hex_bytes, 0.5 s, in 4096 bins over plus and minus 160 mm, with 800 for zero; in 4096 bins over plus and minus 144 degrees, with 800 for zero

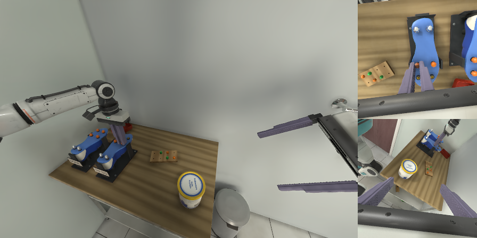R 250 267 214, -74 62 26, 3 -36 93, 128. L -275 416 431, 0 100 0, -96 0 26, 12. Base. Camera 538, 0 55 83, 100 0 0

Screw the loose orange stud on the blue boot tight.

8008008008008008000008048008037FF802B88EE9800800800
